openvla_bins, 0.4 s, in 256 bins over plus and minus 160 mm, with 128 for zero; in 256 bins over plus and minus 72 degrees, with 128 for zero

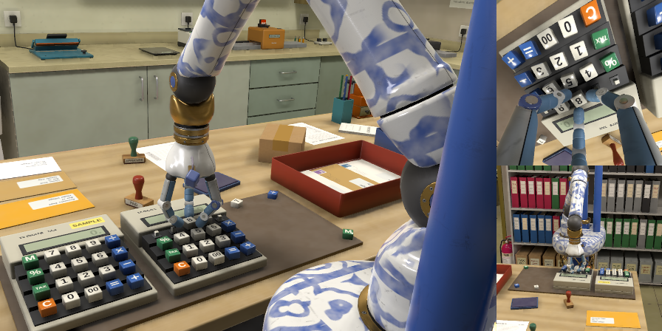R -107 95 888, -7 93 36, -93 -19 33, 27, tips 0 -22 145, 17 10 145, -20 10 146. Base. Camera 487, 6 -93 -36

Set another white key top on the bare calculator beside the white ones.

130 118 126 128 127 128 52 128 127 128 128 128 129 129 129 128 128 128 128
